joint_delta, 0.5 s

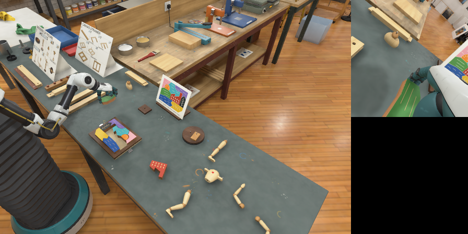R joints 13 21 104 5 -83 26, 495 -374 980, 1 -1 -100, 92 -40 1, 84, tips 15 -2 125, 24 96 125, 7 97 125, -10 42 56, -22 42 51. Torso joints 453. Base. Camera -320 -1191 1887, 65 28 -71, 40 -92 0

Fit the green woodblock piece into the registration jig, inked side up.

R399717558863625296486t500520501i499490501m500491500r500500500l500500500 B500500500
